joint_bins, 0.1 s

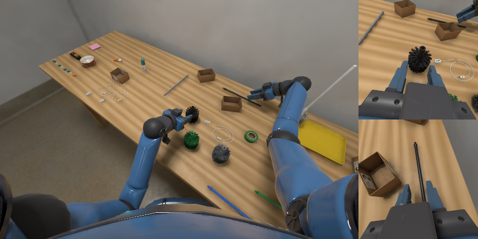R joints 32 47 56 44 -95 -77, 691 -417 894, 43 55 -72, 79 -61 0, 36. L joints -25 2 131 10 -77 -9, 510 -26 946, 67 -50 -55, -60 -80 0, 46. Torso joints 576. Base. Head 0 55. Camera 102 0 1492, 57 0 -82, 0 -100 0

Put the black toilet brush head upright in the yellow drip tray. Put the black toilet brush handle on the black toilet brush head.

128 129 125 128 130 126 96 126 130 125 127 129 129 124 128 128 128 128 128 128
